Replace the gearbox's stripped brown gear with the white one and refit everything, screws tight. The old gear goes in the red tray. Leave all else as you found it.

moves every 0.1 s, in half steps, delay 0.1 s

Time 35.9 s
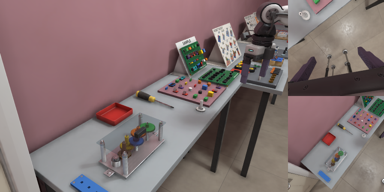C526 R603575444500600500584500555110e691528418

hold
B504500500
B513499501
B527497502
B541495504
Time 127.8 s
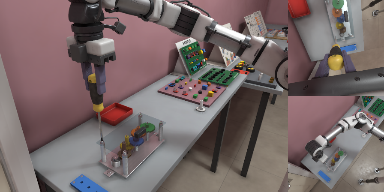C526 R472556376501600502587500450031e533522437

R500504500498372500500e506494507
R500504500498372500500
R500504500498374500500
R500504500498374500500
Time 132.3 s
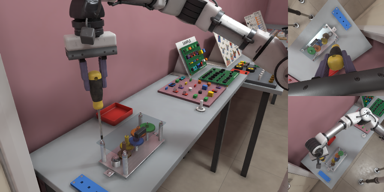C526 R471554377501600499409500459031e538512437

R500506500
R500510500
R500512500500492500500
R500508500500452500500
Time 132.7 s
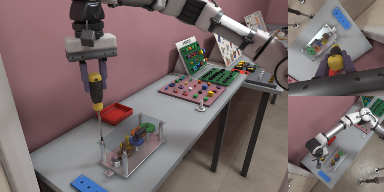C526 R471556377501600499409500458031e538512438

R500504498500406500500
R498504499500378500500
R498504499498372500500
R498504500498372499500
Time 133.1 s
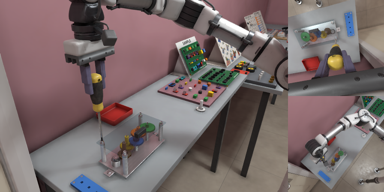C526 R471556376501600500451500413031e536515437

R498504499498372500500
R500504498498372500500
R500504498498372500500
R500504498498370500500
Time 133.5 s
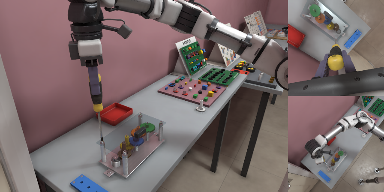C526 R471556376502600501535500406031e534519437

R500504498498370500500
R500504498498370500500e500502502
R500504498498372500500
R500504498498372500500
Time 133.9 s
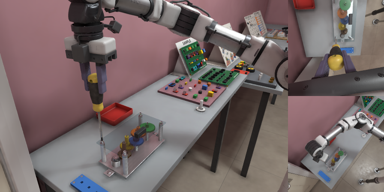C526 R472556376501600502595500468031e533522437

R500504500498372500500
R500504500498370500500e506496509
R500504500496370501500
R500504500498372500500
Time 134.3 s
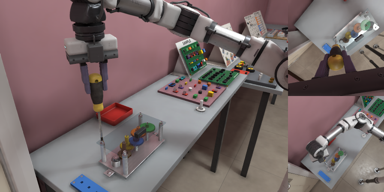C526 R472556376500600502585499553031e533523438

R500504500498372500500e500508506
R500504500498372499500e506492507
R500504500498372499500
R500504500498370499500
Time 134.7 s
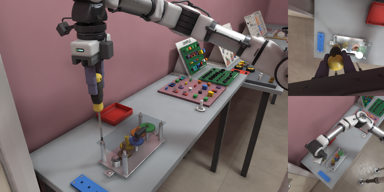C526 R472556376499600501514499599031e534522439

R500502500498380499500
R500496500498426499500
R500490500498484500500
R501488498500550500500
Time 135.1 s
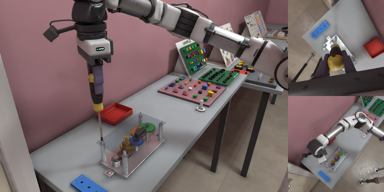C526 R472556377499600500451500587031e533524439

R501490498500596500500
R500496498500620500500
R498500499500624502500
R498500499502626501500
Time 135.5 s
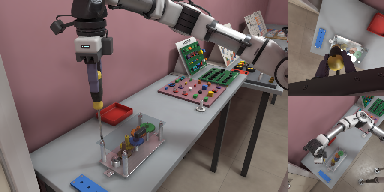C526 R472554376499600500514500599031e534521439

R500498498500626500500
R500498498500626500500
R498500500500626500500e503488495
R498500499502626501500
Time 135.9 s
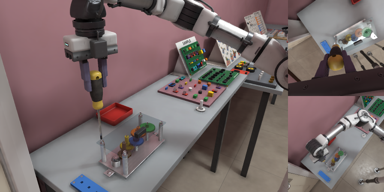C526 R472554376500600501584500554031e535517438

R498500499502626501500
R498498500502626501500
R499500502500626502500
R499500502500626500500
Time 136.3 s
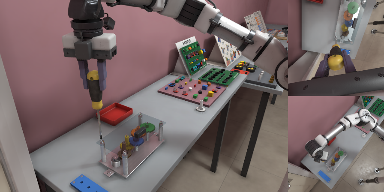C526 R471554376500600502595500470031e536513436

R499500502500626500500e502496500
R500498500502626500500
R500500502502626501500e499506502
R500498502502626501500e499504504
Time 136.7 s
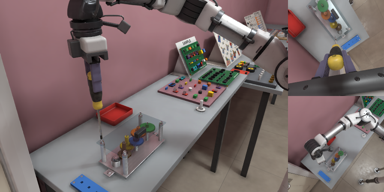C526 R471554376502600501539500408031e537511436

R500500502500626502500
R500500502500626500500e505492503
R502500501502626500500e499508504
R502500501502626500500
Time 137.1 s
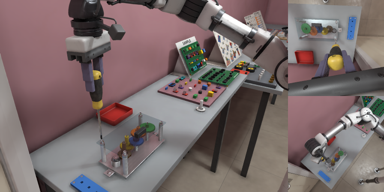C526 R471554376501600499455500411031e538510436

R500500502502618500500e503500505
R500498502500578502500
R500500500500534500500
R500500500
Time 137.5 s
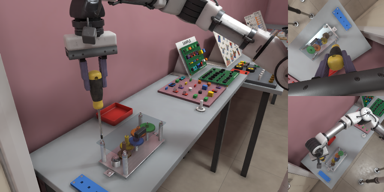C526 R471554377500600499409500458031e538511437

hold
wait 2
R500502500
R500506498
R500510500
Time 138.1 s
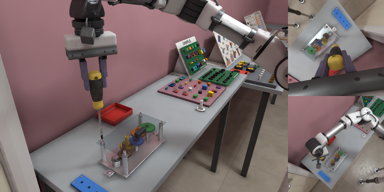C526 R472554377501600499409500459031e538511437

R500512500500492500500
R500508500500452500500
R500504498498406500500
R498504499498378499500
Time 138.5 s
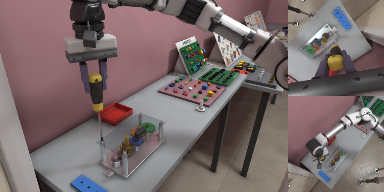C526 R471556377501600499414500449031e538512438

R498504499498372499500e485534500
R500504498498372499500
R500504498498372500500
R500504498498372500500
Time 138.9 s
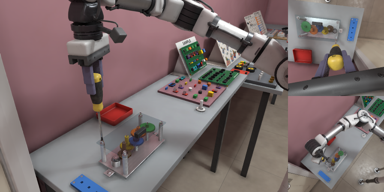C526 R471556376502600500482500402031e535518437

R500504498498370500500
R500504498498370500500
R500504498498372499500
R500504498498372500500e501502504
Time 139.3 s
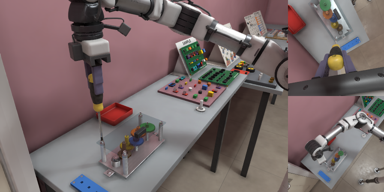C526 R472556376501600501555500417031e533521437

R500504498498372500500
R500504498498370500500
R500504498498370499500e499508504
R500504500498372499500e506492507
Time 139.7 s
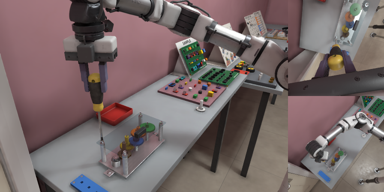C526 R472556376500600502599500489031e533522437

R502504500496372501500
R502504500496372501500
R500504500498370499500e500512506
R500504500498370499500e506496507
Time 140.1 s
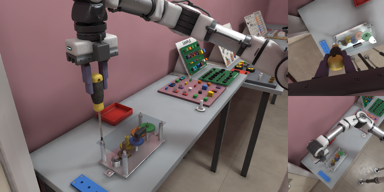C526 R472556376499600502564500577031e534522439

R500504500498372499500
R500504500498372499500
R500502500498380499500
R500496500498426499500
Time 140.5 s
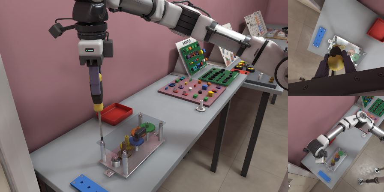C526 R472556376498600501481499598031e534523439

R500490498498484499500
R500488498500550500500
R500492498500596500500
R500496498500620502500
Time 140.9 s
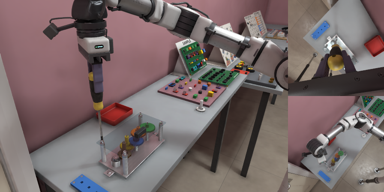C526 R472555376499600499456500590031e534523439

R500498498500624500500
R500498498502626500500
R500500498500626500500
R498500499500626502500
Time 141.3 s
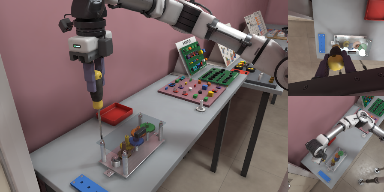C526 R472554376499600501545500590031e535519438

R498500500500626502500e503488497
R498498500502626500500
R498500499502626500500
R498500500502626501500
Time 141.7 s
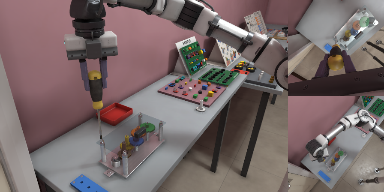C526 R472554376500600501597500524031e536516437

R498500500500626502500
R500498502500626502500
R499498502500626500500e501494498
R500498502502626500500
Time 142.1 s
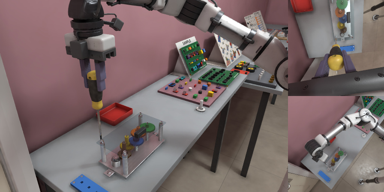C526 R471554376501600501581500441031e537511436

R499500502502626500500e500500500
R500500502502626501500e499502502
R500500502500626502500
R502500501500626500500e505496505
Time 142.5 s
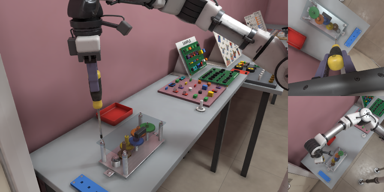C526 R471554376501600500507500400031e537511436

R502498501502626500500e499508504
R500500502502626500500
R500500502502618500500e501502506
R500500502500578500500
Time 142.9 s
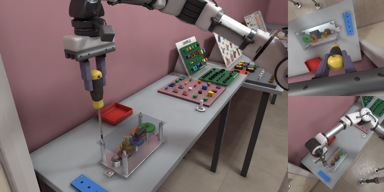C526 R471554377501600499429500430031e538511437

R502500500500534500500
hold
hold
hold
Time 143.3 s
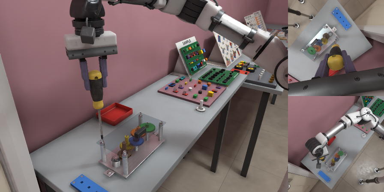C526 R472554377501600499409500459031e538511437

hold
R498502500
R498506499
R498512499
R500512500500492500500
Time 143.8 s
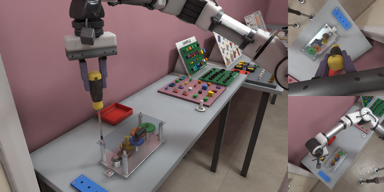C526 R471555377501600499409500459031e538511437

R500508500500452500500
R500504500500406500500
R498504500500378500500
R498504500498372499500
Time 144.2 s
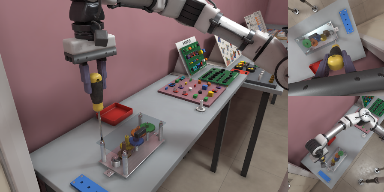C526 R471556376501600499433500426031e537514438

R498504500498372499500
R498504499498372500500
R500504498498372500500
R500504498498370500500e489528499
